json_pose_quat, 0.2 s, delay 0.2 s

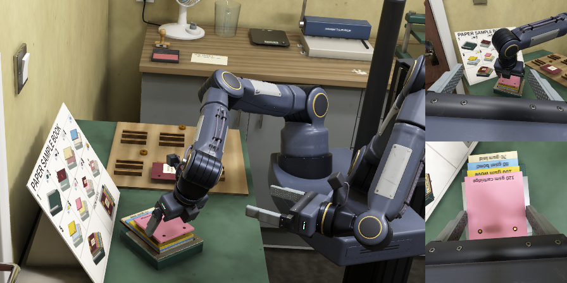R 533 96 79, 17 -43 -88, -93 -37 0, 99. L 405 327 270, 69 -72 -7, -72 -68 -9, 110. Base. Camera 920 1366 966, -32 -84 -44, -95 31 9
{"right": {"position": [0.533, 0.096, 0.079], "rotation": [0.136, 0.804, -0.544, 0.199], "gripper": 0.099}, "left": {"position": [0.405, 0.327, 0.270], "rotation": [0.238, 0.658, -0.319, 0.639], "gripper": 0.110}, "base": [0.000, 0.000, 0.000]}

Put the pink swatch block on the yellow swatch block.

{"right": {"position": [0.533, 0.096, 0.068], "rotation": [0.136, 0.804, -0.543, 0.199], "gripper": 0.110}}
